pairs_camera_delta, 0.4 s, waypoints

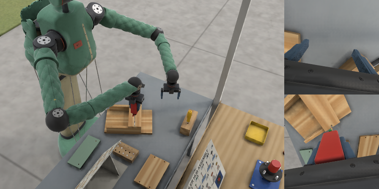R -48 83 1802, -2 70 72, 93 27 -24, 42. L 206 20 2073, -2 71 71, 100 2 0, 110. Base. Camera 1612, 2 -71 -71

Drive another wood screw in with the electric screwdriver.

R: position x=+0 y=+7 z=+8 rotation rx=-0.1 ry=+0.0 rz=+0.0 grip=-10 | L: position x=+0 y=+0 z=+1 rotation rx=-0.3 ry=+0.1 rz=-0.1 | base forward=+0 left=+0 turn_left=+0.0
